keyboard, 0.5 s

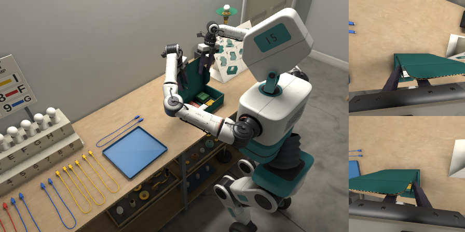R 125 910 1321, -18 97 -18, 80 25 54, 45. L -1 911 1195, 17 97 18, 55 -25 80, 45. Base. Camera 1858, -4 69 72, 100 6 0

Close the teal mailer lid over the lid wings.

R> d40 r40 w20 i1 q1 z10 L> a30 r37 s46 k1 q1 j1 z28
